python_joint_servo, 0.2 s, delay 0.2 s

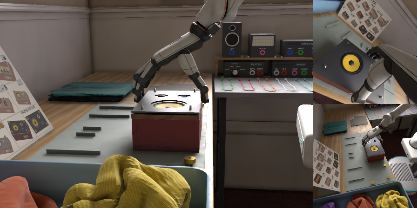R joints 8 -3 137 41 14 -63, 530 -18 114, 1 -4 -100, 99 16 0, 136, tips 21 -28 168, 30 162 168, 6 162 170, -17 162 167, -39 151 143. Torso joints 450. Base. Camera 257 999 347, 29 -93 -23, -96 -29 -2
arm.servo_j([0.148, -0.045, 2.395, 0.709, 0.252, -1.092])
arm.gripper.move(0.136)
arm.move_thumb(0.021, -0.028, 0.168)
arm.move_index(0.030, 0.162, 0.168)
arm.move_middle(0.006, 0.162, 0.170)
arm.move_ring(-0.017, 0.162, 0.167)
arm.move_little(-0.039, 0.151, 0.143)
torso.move(0.450)
base.move(0.000, 0.000, 0.000)

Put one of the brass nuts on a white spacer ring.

arm.servo_j([0.150, -0.080, 2.380, 0.561, 0.298, -0.965])
arm.move_thumb(0.018, -0.035, 0.164)
arm.move_index(0.030, 0.168, 0.164)
arm.move_middle(0.006, 0.169, 0.165)
arm.move_ring(-0.017, 0.170, 0.159)
arm.move_little(-0.040, 0.165, 0.132)
